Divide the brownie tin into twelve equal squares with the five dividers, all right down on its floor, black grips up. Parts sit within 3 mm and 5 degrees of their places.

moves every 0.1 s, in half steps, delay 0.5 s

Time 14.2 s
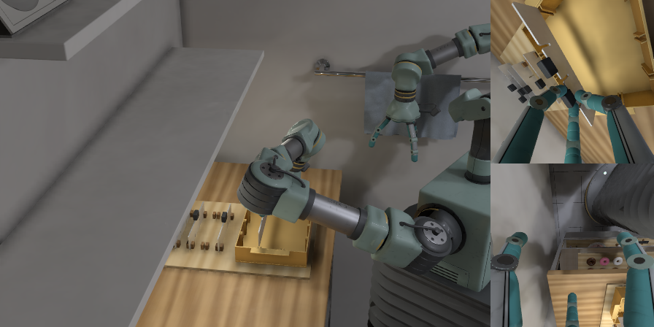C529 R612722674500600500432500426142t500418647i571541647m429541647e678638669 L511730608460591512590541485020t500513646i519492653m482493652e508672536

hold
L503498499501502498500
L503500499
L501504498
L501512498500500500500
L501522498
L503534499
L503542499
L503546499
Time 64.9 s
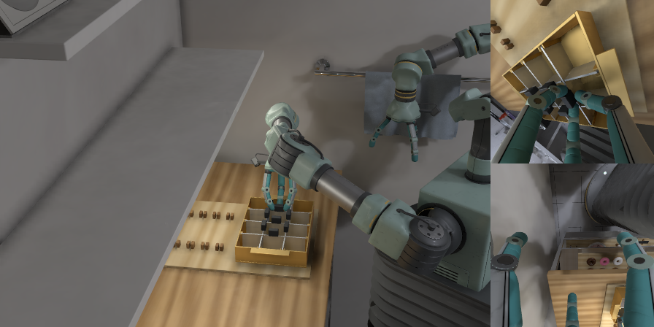C529 R612722674500600500432500426142t500418647i571541647m429541647e678638668 L520743632494588453512547587020t500513647i519493651m481493652e526683589

hold
Li499500499m501500498
hold
Li500499499
hold
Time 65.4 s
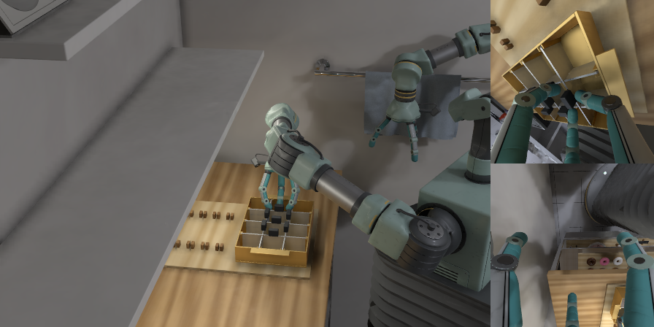C529 R612722674500600500432500426142t500418647i571541647m429541647e678638668 L520743632494588453513547587032t500513646i525486648m475486649e526683589

hold
hold
hold
hold
hold
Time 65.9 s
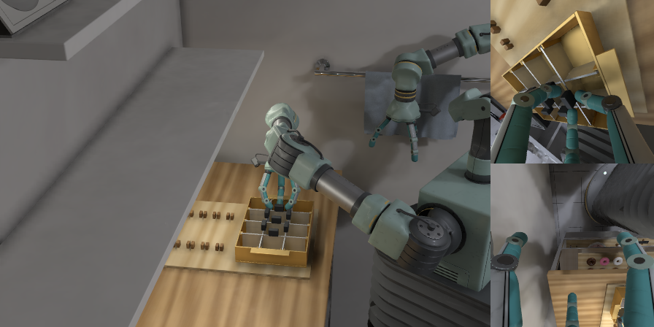C529 R612722674500600500432500426142t500418647i571541647m429541647e678638668 L520743632494588453512547587031t500514647i524486647m476486647e526683589

hold
hold
hold
L501480496t500516500m499499500
L504460495t500524500i508495500m492495500
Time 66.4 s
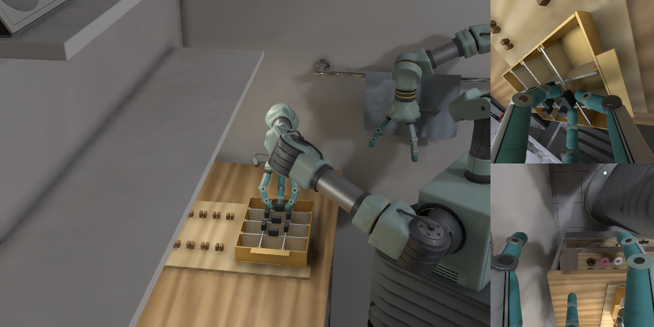C529 R612722674500600500432500426142t500418647i571541647m429541647e678638668 L520743632494588453512547587031t500514647i525486647m476486647e526683589

L514432494t500529500i515491500m485491500
L530416491t500528500i521488500m479488500e521450498
L561410486t500527500i523487500m477486500e525438493
L588414482t500527499i524486499m476486499e530432491
L603422478t500528499i524486499m476486499e535430490
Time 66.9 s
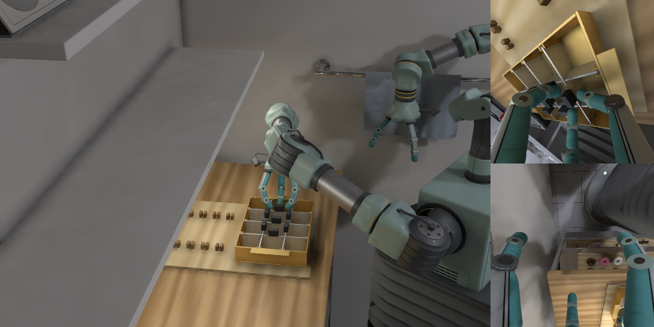C529 R612722674500600500432500426142t500418647i571541647m429541647e678638668 L520741632494588453512547587042t500527647i526485647m474485647e526681589

L603432478t500519500i519489499m481489499e533442494
L584448481t500509500e528458496
L562464484t500504500e523470499
L533480489
Lt500501500
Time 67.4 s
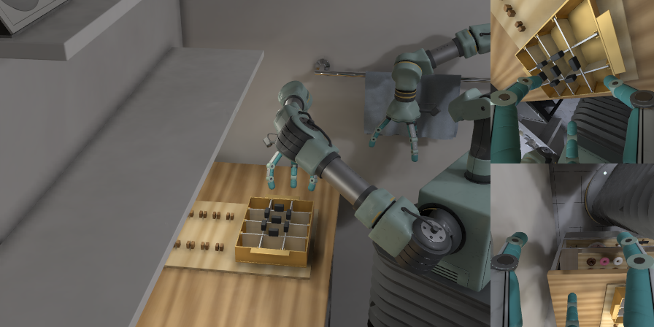C529 R612722674500600500432500426142t500418647i571541647m429541647e678638668 L531725630494588453513547587114t500566647i556468647m444468647e530670587

hold
L501498496
hold
hold
hold
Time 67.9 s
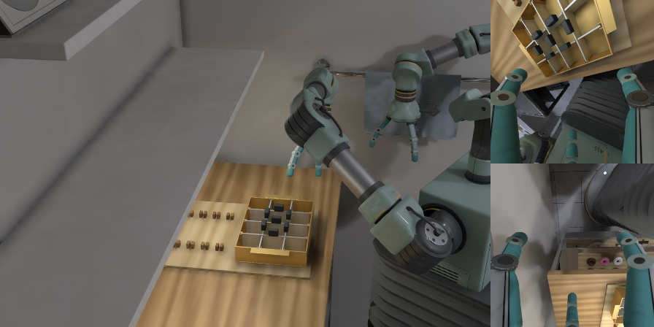C529 R612722674500600500432500426142t500418647i571541647m429541647e678638668 L546716627494588453513547587142t500583647i571459646m429459647e536660585

hold
hold
hold
hold
hold
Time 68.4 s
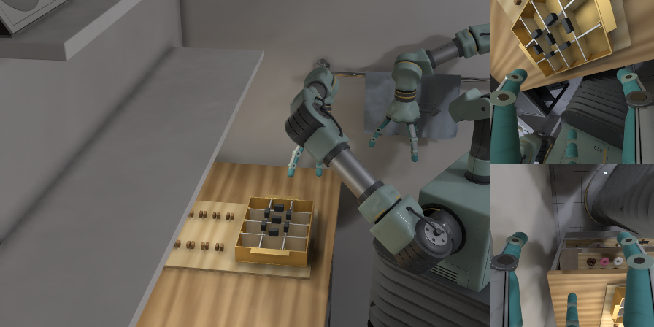C529 R612722674500600500432500426142t500418647i571541647m429541647e678638668 L546716627494588453513547587142t500582647i571459646m429459647e536660585

hold
hold
hold
hold
hold
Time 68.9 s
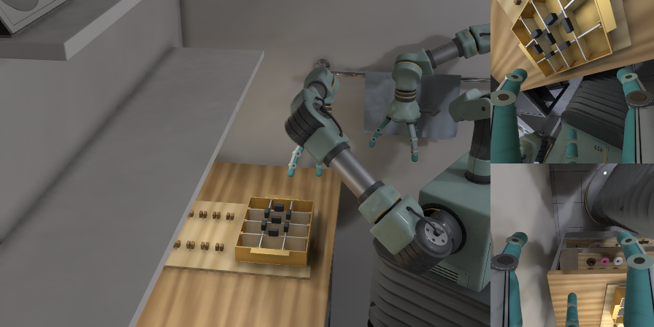C529 R612722674500600500432500426142t500418647i571541647m429541647e678638668 L546716627494588453513547587142t500582647i571459646m429459647e536660585

done
